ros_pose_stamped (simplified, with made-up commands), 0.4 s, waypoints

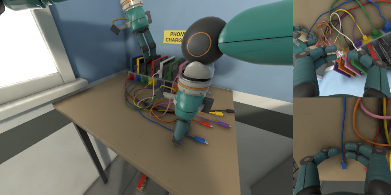R 410 57 -1, 0 1 -100, 100 1 0, 13, tips 0 -16 129, 12 15 130, -12 15 130. L 533 222 161, 12 -28 -95, 76 65 -9, 23, tips 0 21 129, 12 -19 131, -12 -19 131. Base. Head 29 32. Camera 186 43 252, 74 40 -53, 48 -88 0
right_pose: {position: {x: 0.4102, y: 0.0567, z: -0.0011}, orientation: {x: -0.702, y: -0.712, z: -0.003, w: 0.003}}
right_gripper: {position: 0.0134}
right_thumb: {thumb_x: 0.0000, thumb_y: -0.0158, thumb_z: 0.1291}
right_index: {index_x: 0.0115, index_y: 0.0148, index_z: 0.1303}
right_middle: {middle_x: -0.0115, middle_y: 0.0146, middle_z: 0.1301}
left_pose: {position: {x: 0.5328, y: 0.2218, z: 0.1613}, orientation: {x: 0.409, y: 0.899, z: -0.103, w: 0.116}}
left_gripper: {position: 0.0229}
left_thumb: {thumb_x: 0.0000, thumb_y: 0.0207, thumb_z: 0.1295}
left_index: {index_x: 0.0115, index_y: -0.0193, index_z: 0.1309}
left_middle: {middle_x: -0.0115, middle_y: -0.0193, middle_z: 0.1308}
base: {forward: 0.0000, left: 0.0000, turn_left: 0.000}
head: {pan: 0.498, tilt: 0.562}

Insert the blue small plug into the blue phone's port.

right_pose: {position: {x: 0.4095, y: 0.0562, z: -0.0040}, orientation: {x: -0.702, y: -0.712, z: -0.002, w: 0.003}}
right_gripper: {position: 0.0022}
right_thumb: {thumb_x: 0.0000, thumb_y: -0.0108, thumb_z: 0.1291}
right_index: {index_x: 0.0115, index_y: 0.0084, index_z: 0.1310}
right_middle: {middle_x: -0.0115, middle_y: 0.0081, middle_z: 0.1308}
left_pose: {position: {x: 0.5329, y: 0.2218, z: 0.1613}, orientation: {x: 0.409, y: 0.900, z: -0.103, w: 0.116}}
left_gripper: {position: 0.0232}
left_thumb: {thumb_x: 0.0000, thumb_y: 0.0214, thumb_z: 0.1297}
left_index: {index_x: 0.0115, index_y: -0.0194, index_z: 0.1308}
left_middle: {middle_x: -0.0115, middle_y: -0.0192, middle_z: 0.1309}
base: {forward: 0.0001, left: 0.0000, turn_left: 0.000}
